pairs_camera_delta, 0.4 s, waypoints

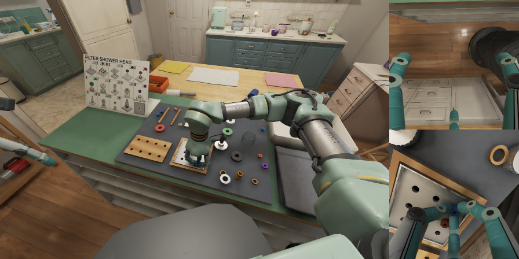R 15 127 599, 0 71 70, -29 67 -68, 12, tips 0 -14 146, 13 7 146, -12 7 146. L -421 87 332, 0 71 70, 98 -15 15, 142, tips 0 82 147, 71 -41 147, -71 -41 147. Base. Head -13 45. Camera 557, 0 -71 -70

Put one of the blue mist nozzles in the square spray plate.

R: position x=+2 y=-1 z=+0 grip=-12 thumb thumb_x=+0 thumb_y=+1 thumb_z=-1 index index_x=-4 index_y=-1 index_z=-2 middle middle_x=+3 middle_y=-2 middle_z=-2 | L: position x=+0 y=+0 z=+0 rotation rx=+0.0 ry=+0.0 rz=+0.0 | base forward=+0 left=+0 turn_left=+0.0
